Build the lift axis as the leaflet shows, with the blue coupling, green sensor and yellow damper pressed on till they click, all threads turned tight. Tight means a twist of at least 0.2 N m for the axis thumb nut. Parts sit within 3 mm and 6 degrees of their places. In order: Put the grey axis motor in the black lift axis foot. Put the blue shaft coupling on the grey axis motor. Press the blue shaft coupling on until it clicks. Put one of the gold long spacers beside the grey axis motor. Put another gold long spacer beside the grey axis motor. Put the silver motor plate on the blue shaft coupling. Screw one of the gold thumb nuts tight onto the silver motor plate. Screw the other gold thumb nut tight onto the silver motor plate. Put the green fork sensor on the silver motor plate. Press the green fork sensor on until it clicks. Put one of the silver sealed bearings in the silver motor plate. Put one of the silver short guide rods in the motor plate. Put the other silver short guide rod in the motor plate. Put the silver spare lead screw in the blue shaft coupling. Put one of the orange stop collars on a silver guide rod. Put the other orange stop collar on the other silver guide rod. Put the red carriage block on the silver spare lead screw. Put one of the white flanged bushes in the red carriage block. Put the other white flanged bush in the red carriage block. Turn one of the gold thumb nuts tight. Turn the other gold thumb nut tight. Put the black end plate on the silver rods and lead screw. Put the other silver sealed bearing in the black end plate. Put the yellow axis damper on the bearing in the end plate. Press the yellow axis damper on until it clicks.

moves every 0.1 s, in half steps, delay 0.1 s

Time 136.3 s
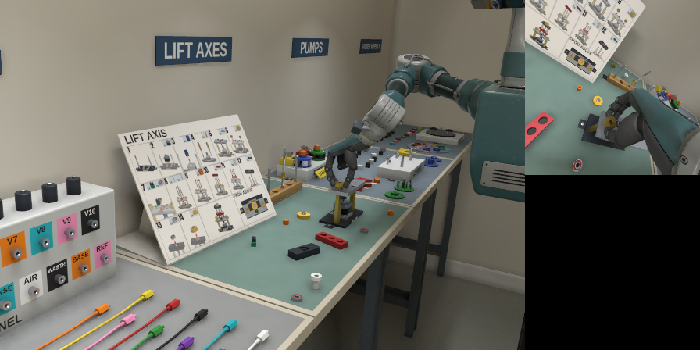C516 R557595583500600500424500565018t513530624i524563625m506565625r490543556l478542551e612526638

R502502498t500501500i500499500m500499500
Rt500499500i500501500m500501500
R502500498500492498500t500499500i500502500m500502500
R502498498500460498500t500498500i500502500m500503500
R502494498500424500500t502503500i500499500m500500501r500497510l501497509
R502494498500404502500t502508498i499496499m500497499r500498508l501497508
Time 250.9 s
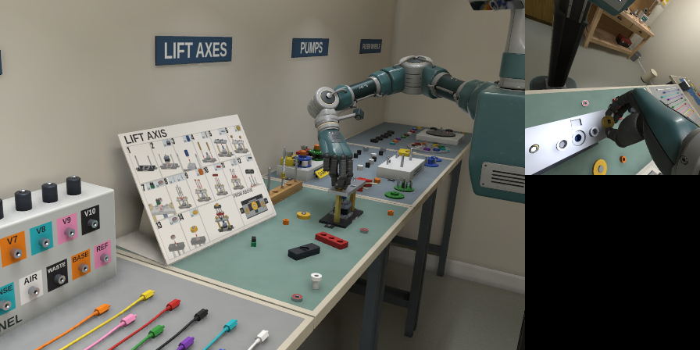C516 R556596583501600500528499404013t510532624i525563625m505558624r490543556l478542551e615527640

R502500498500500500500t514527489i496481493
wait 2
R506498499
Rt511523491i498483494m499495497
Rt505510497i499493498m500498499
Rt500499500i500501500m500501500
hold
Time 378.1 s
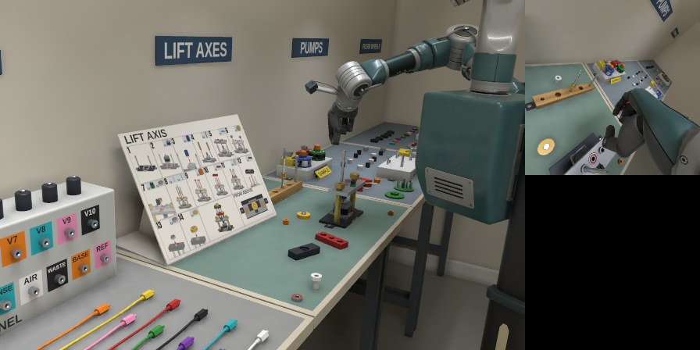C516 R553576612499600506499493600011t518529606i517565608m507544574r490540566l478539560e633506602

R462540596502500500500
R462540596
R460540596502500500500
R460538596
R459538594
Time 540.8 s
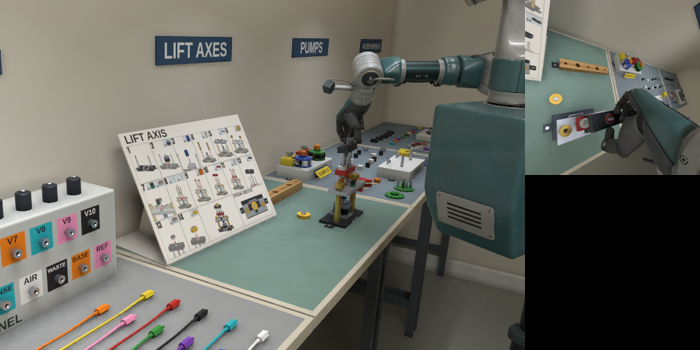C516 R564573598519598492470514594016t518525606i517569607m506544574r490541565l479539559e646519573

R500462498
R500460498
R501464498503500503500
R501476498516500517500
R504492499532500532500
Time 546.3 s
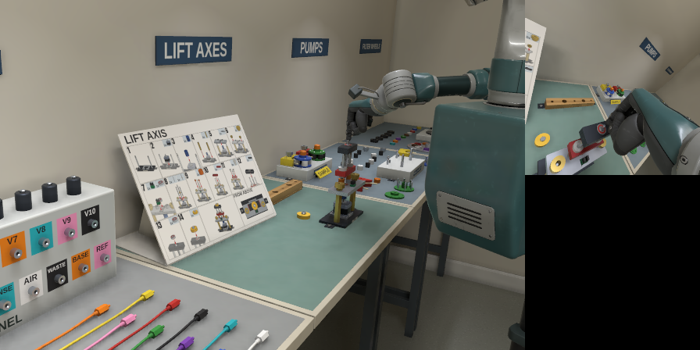C516 R564567599482594529472467590000t521544580i517547624m506544574r490541566l478539560e663525571

R499488496
hold
hold
Ri500502501
hold
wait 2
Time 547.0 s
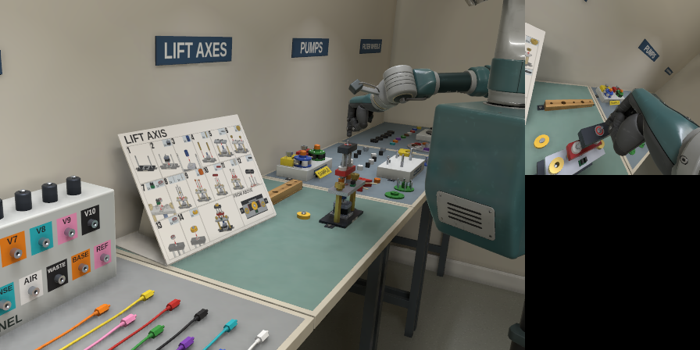C516 R564565599482594529472467590000t521544580i518547624m506544574r490541566l478539560e663524571

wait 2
Rt500500506i499508502m500500503
Rt498493527i499526505m499504520
Rt496470542i500542503m499522541
Rt495452536i505548499m500547546l501500500
Rt496451517i506535496m501550530
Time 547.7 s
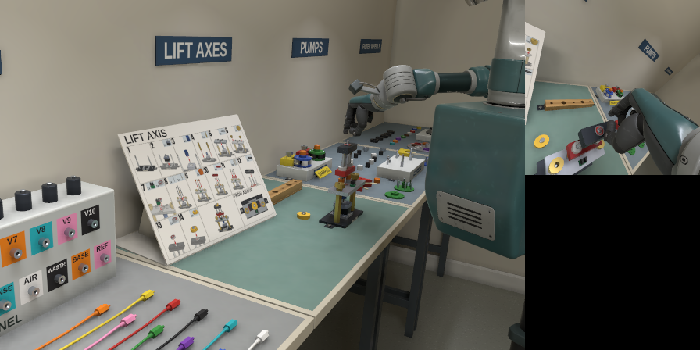C516 R564565599482594529472467590021t518530616i517577629m505554606r490541566l478539560e663524571

Rt498470502i505521496m501542510
Rt499486498i503508498m501522500
hold
hold
hold
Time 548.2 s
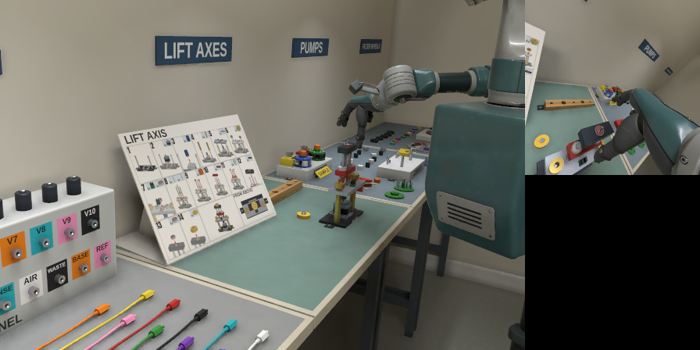C516 R564565599482594529472467590096t515488623i524605624m506605625r490541566l478539560e663524571

Rm500501500
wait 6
R487486497498502499500t500506502i500496501m500498500
R472478496495504497500t500513502i500490501m500493500
R445482492493508496500t500516501i500486501m500488500
R424496489492510494500i500488500m500488500
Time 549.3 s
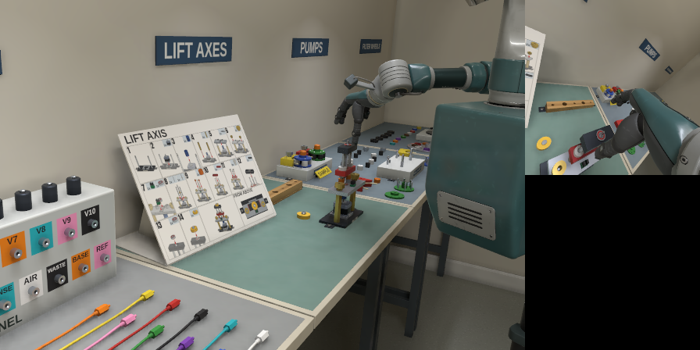C516 R559562599484595526475470592083t515500625i524595626m506600625r490541566l478539560e656521572

R410502484490510494500t500509500i500489500m500488500
R413508481490510494500t500510500i500489500m500488500e396482504
R434530483490510494500t500508500i500490500m500488500e414496502
R454556486490510494500i500496500m500495500e433514503
R471576492489512496500t500503500i500497500m500495500
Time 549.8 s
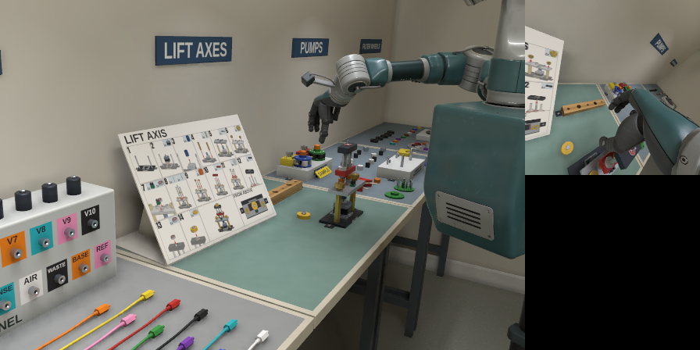C516 R541566595491598520481479596054t515512625i524580626m506583625r490541566l478539560e634517573

R480584494489512496500m500499500r500500499l501500499
R487586497489510496500t501507499i500496499m500496499r500500497l501501498
R491586496489510496500t500499500i500499500m500499500r500499500l500501500
R493586496489510496500t500499500i500501500m500499500r500500501l500500501
R495586497488510494500t500498500
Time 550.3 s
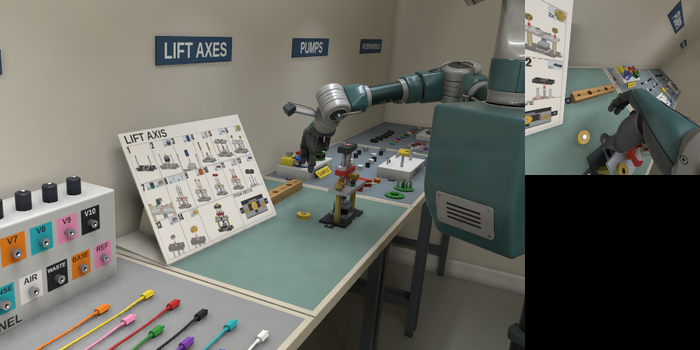C516 R537589595496599510490490599047t515516624i524577625m506579625r490540565l479539559e624526575

R496586499489510496500
R498582499491510496500
R500568498491508498500
R499548496493506497500
R500526498
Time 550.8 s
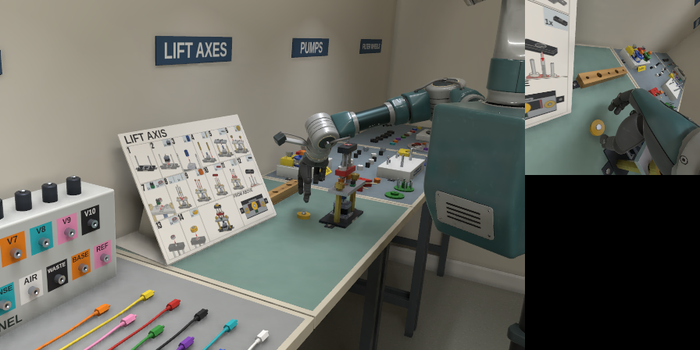C516 R536609595500600501498499600049t515515624i524579625m506579625r490540566l479539560e618537575

R500508498
hold
hold
R501518496
R501538496
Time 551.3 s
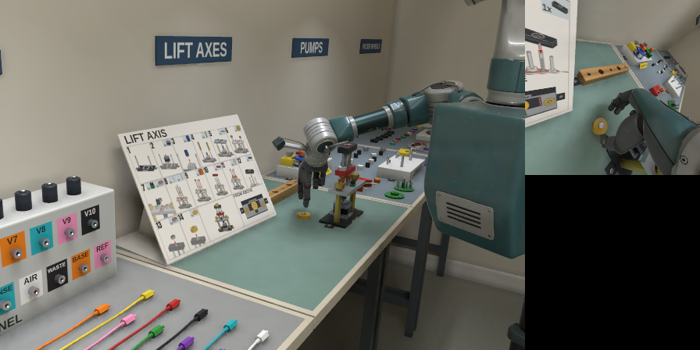C516 R536611595500600500499500600049t515515624i524579625m506579625r490540566l479539560e617539575

R501546496
R499536496
R499526496
R500516498
hold
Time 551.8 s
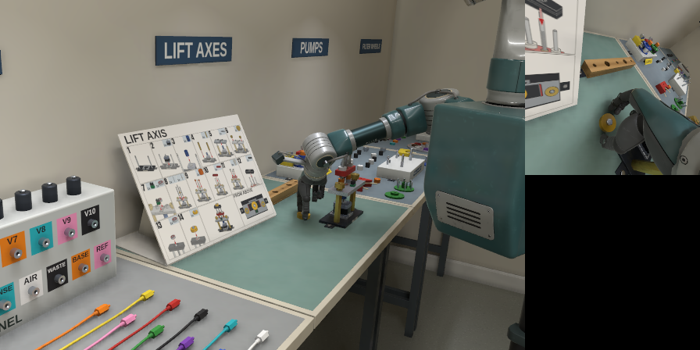C516 R536621594500600500499500600049t515515624i524579625m506579625r490540566l479539560e615544575

hold
Rt500503500i500497500m500497500
Rt500505500i500495500m500495500
hold
R499500496t500504500i500495500m500495500
Rt500504500i500495500m500495500
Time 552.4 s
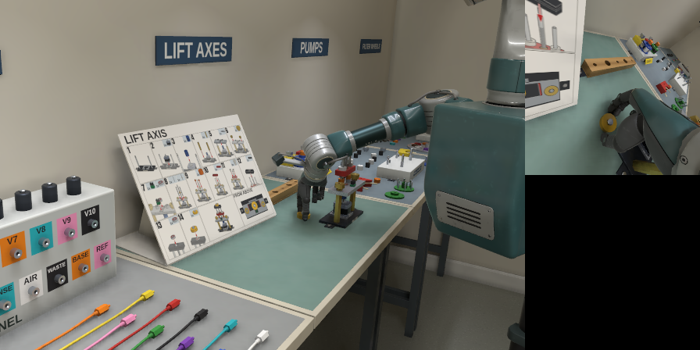C516 R536621594500600500499500600041t515519624i524575625m506575625r490540566l479539560e615544575

Ri500495500m500495500
Rt500503500i500494500m500495500
Rt499504500i500494500m500495500
Rt499499500i500494500m500501500
Rt500501500i500498500m500499500
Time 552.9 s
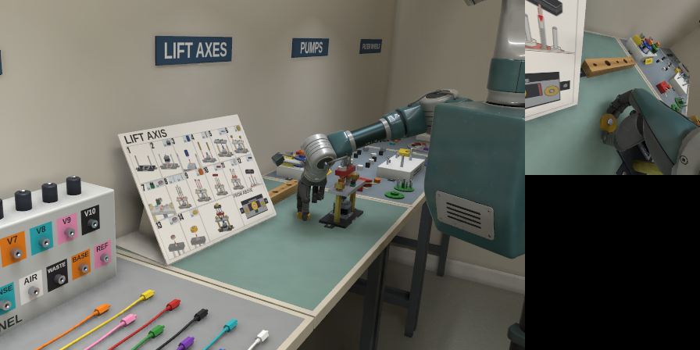C516 R536621594500600500499500600032t515522624i524570626m506569626r490540566l479539560e615544575

Rt501509498i499496498m500496498r500500499l500500499
Rt502518496i499492497m500492497r500500497l501500497
Rt502522494i499490497m500490496
Rt502520495r500500497
Rt501517496i499492498m500492497r500500497l501500497
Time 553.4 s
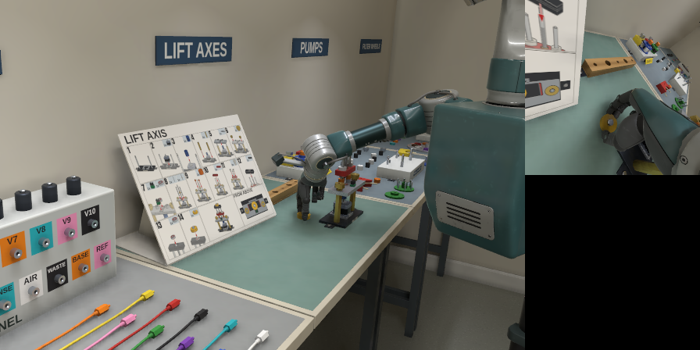C516 R536621594500600500499500600030t515523624i524568625m506568625r490540564l479539558e615545575

Rt501513497i499493499m500493498
Rr500500497
Rr500500497l500500498
Rl500500498
R500496498t501512498i499494499m499494499r500501497l500501498
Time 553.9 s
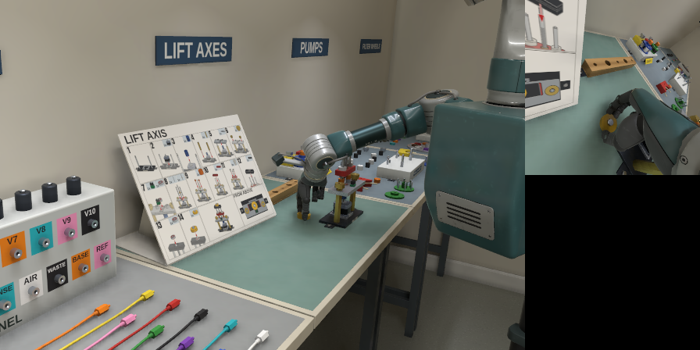C516 R536621594500600500499500600030t515523624i524568625m507568625r490540560l479539554e615544575

R500488498t501511498i499495499
R500460498t501510498m500495498l500501499
R501420498t501509498m500495498r500501499l500501499
R501390498
R501382498i499496499m500496499r499501499l500501499
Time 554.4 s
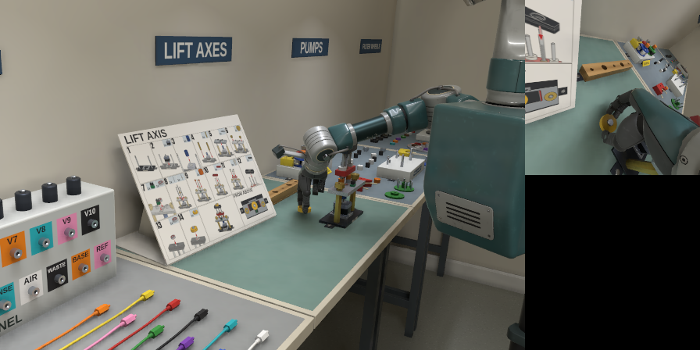C516 R536613594500600500499500600030t515523624i524568626m506568625r490541557l479540552e617540575

R504382499500492500500r499501499l500501499
R504382499500478500500t501509499
R508382500500468500500
R512384499500464500500t501508499r500501500
R526392504500464500500
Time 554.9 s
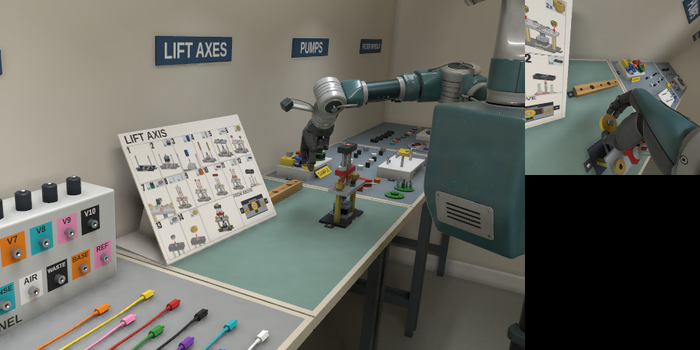C516 R538583595500600500486500599031t515522624i524568626m506569625r490542556l478542551e625526575

R543406508500466500500e577466494
R570430510500466502500
R594458509500464502500
R598484506500472500500
R579502502500484500500
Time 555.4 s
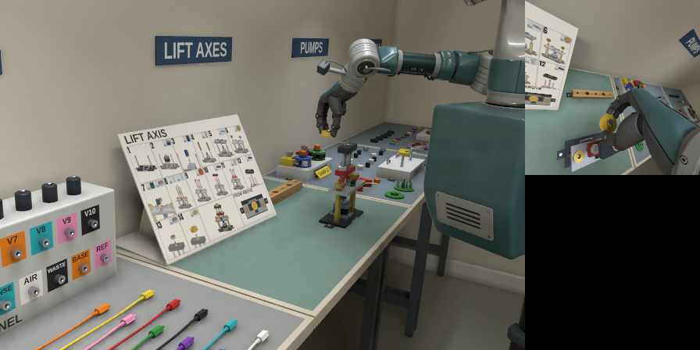C516 R552562597499600500456499590031t516522624i524568626m506569625r490543556l478542551e647520573

R544506496
hold
R501500496
hold
hold
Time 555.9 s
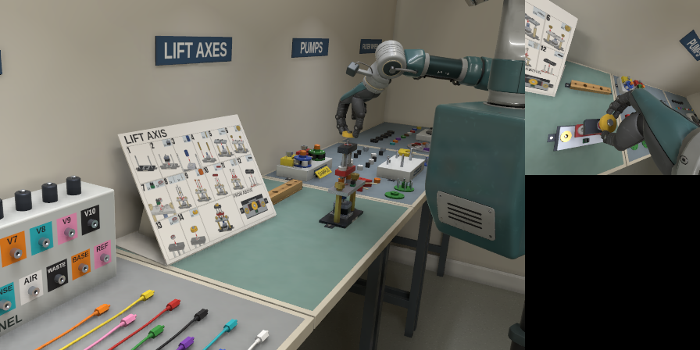C516 R563563597499600500449499586031t516522624i524568626m506569625r490543556l478542551e659523572

hold
hold
R500498498
hold
R501498498
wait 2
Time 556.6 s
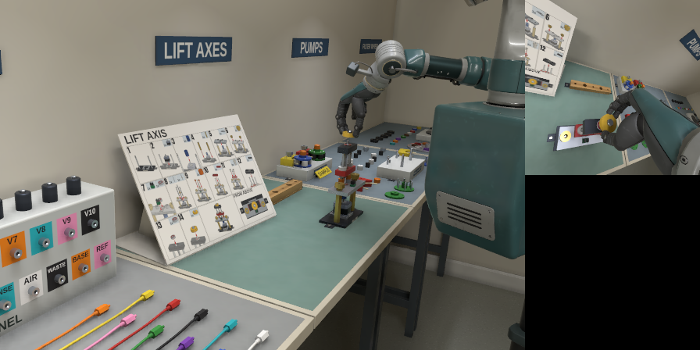C516 R563563598499600500450500586031t516522624i524568626m506569625r490543556l478542551e659523572

hold
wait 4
R497504495498500500500
R494508493496500501500
R495510495
R497512497
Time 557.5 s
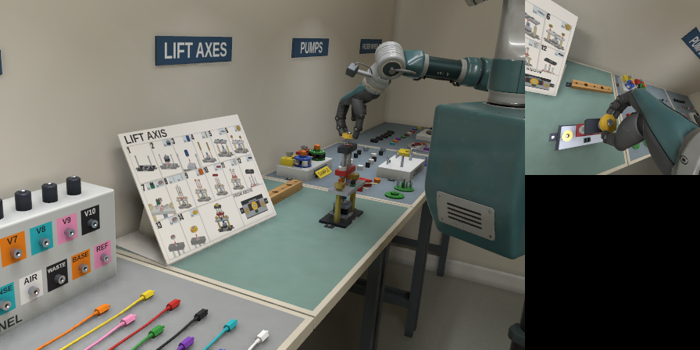C516 R563564597499600498450501586031t516522624i524568626m506569625r490543556l478542551e659523572

R500512498
R501510496
hold
R499500496
hold
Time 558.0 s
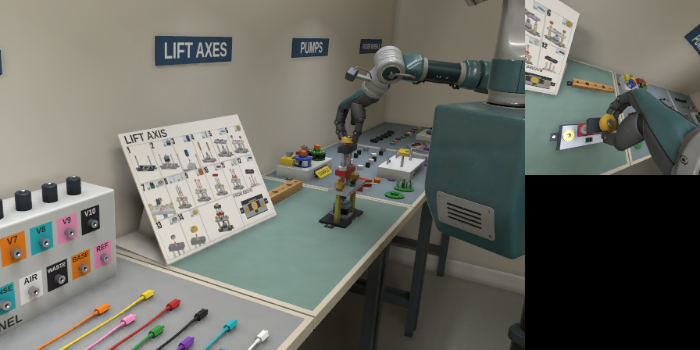C516 R563567597499600498450501586031t516522624i524568626m506569625r490543556l478542551e659524572

hold
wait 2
R501500498500500502500
R501504498
hold
R499504496
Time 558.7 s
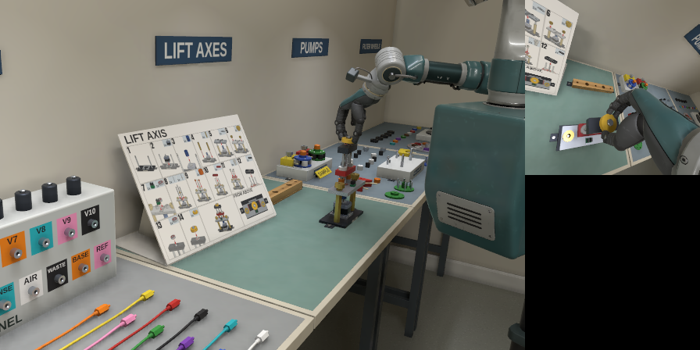C516 R563567597498600498450500586031t516522624i524568626m506569625r490543556l478542551e660525572

hold
hold
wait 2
Rt500506499i500497499m500497499
Rt500502500i500499500m500499500
Rt500499500i500501500m500501500
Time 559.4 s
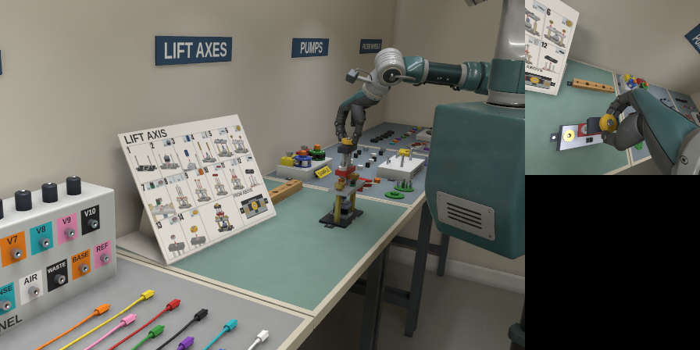C516 R563568597498600498450500586031t516522624i524568626m506569625r490543556l478542551e660525572

Rt500499500i500501500
Rt500498500i500502500m500502500
Rt500498500i500503500m500503500
Rt500495500i500507500m500506500r500499501l500499501
Rt500497500i500505500r500498504
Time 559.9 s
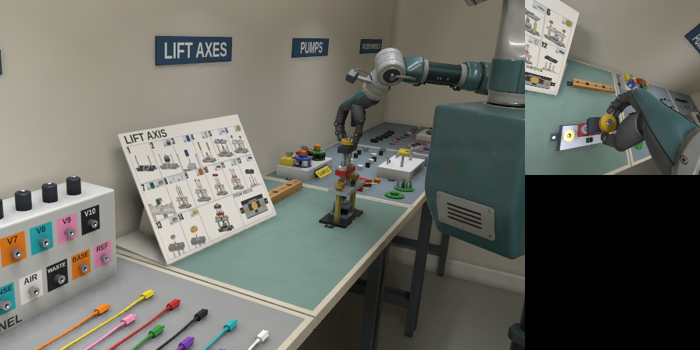C516 R563568597498600498450500586037t515519625i524572626m506572626r490543556l478542551e660525572

Rt500499500r500499503l501498505
Rr500499507l501499504
hold
R500494498l501498503
R500488498r500500502l501499503
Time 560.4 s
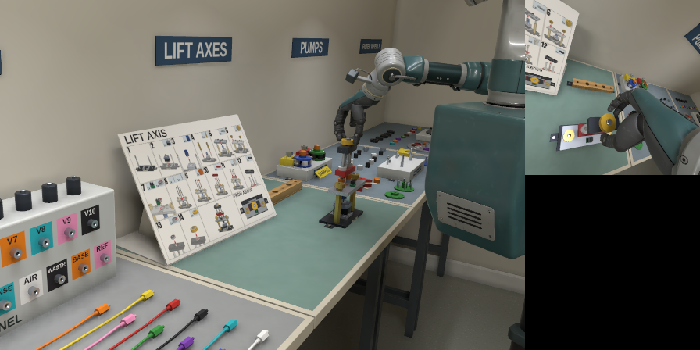C516 R563568597498600498450500586043t515518625i524576626m506576626r490541564l479540556e660525572

R500482498502500500500r500500502
R499482496503500497500
R499482496l500500501
R500486498501500498500l500500501
hold
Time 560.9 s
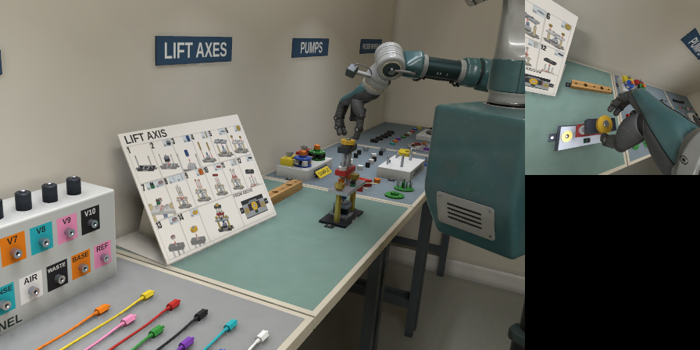C516 R563564597499600500450500586043t515518625i524576626m506576626r490541566l479539559e659524572

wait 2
Rt500506500i500494500m500494500
hold
Ri500494500m500494500
Rt500505500i500493500m500494500
R499498496t500505500i500494500m500494500
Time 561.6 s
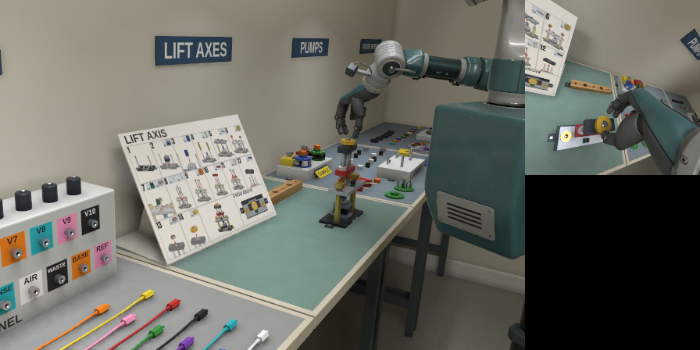C516 R563563598500600500450500586031t515523625i524569626m506570626r490541566l479539559e659523572

Rt500505500i500493500m500494500
Rt499505500i500493500m500494500
Rt499505500i500493500m500494500
Rt500505500i500493500m500494500
Rt500506499i499493499m500494499
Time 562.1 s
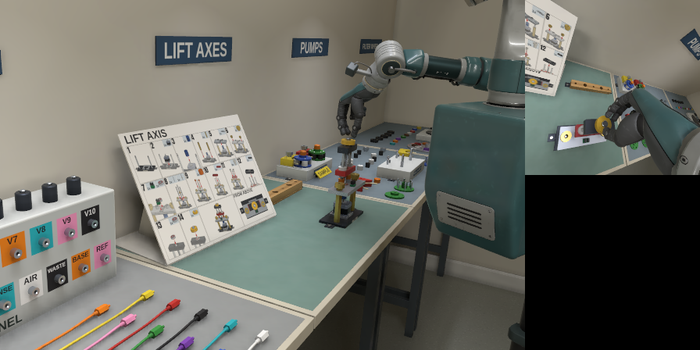C516 R563563598500600500450500586015t515530625i524560626m506561626r490541566l479539559e659523572

Rt500506499i499493499m500494499
Rt500505500m500494500
Rt500504500i500497500m500495500
Rt500504500
R499502496t500505500
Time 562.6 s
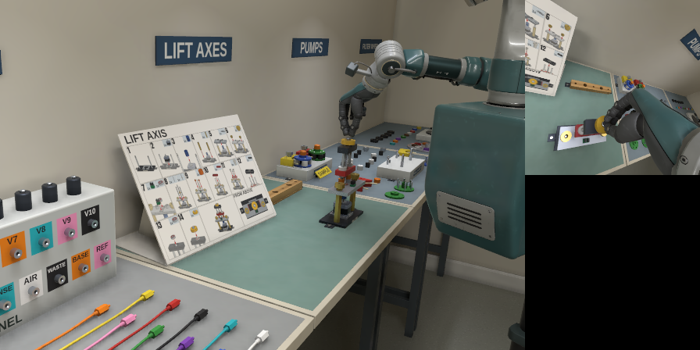C516 R563563598500600500450500586000t515537624i523551625m506552625r490541566l479539559e659523572

R499504496
R499508496t500503499i500498499m500498499
R501508498t501507497i499496498m499496498r500500498l500501499
R501508498i499496499r500500497l501500497
R501508496t500504499i499498500m500498500l501500497
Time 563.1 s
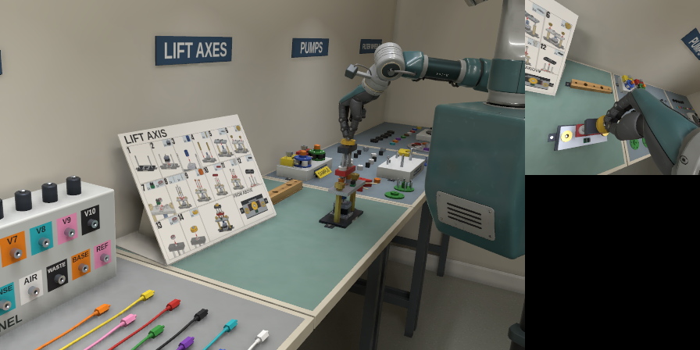C516 R563565598500600500450500586000t515541624i524550625m506550625r490541566l479539559e659524572

R499510494i499497499m500498500r500500497l500500497
R499512496t501507498i499495498m500497499r500500497
R499516496m500497499l500501499
R501518498t501510496r500501498l500501499
R501520496t501511496i498495498m500497499r500501498l501501498
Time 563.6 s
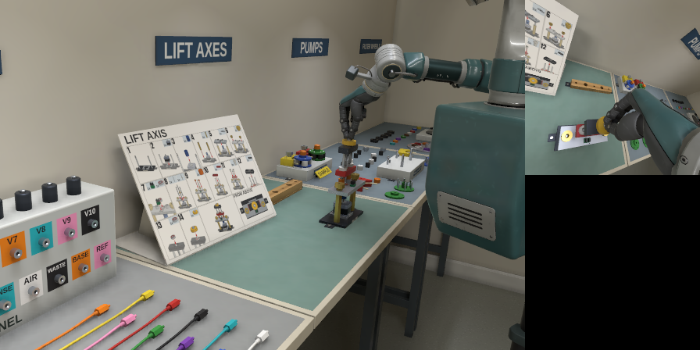C516 R563565597499600500450499586000t515540624i524548625m506548624r490540561l479539555e659524572

hold
Rt501511496m499497499r500501497l500501498
hold
Rl500501498
R501522498r499501498
R501526498
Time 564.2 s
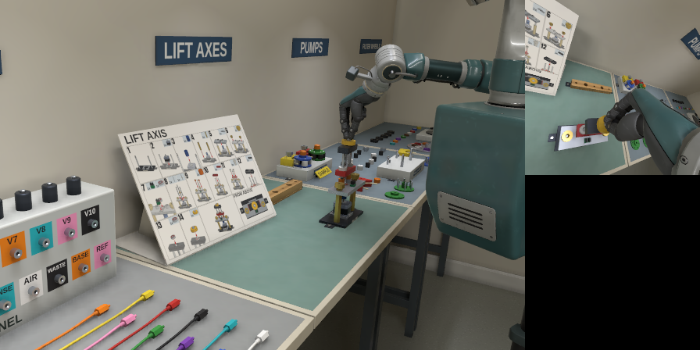C516 R563565597499600500450499586000t515542623i523549625m505547624r490542557l478541552e659524572

R501528496
hold
hold
hold
R503532497
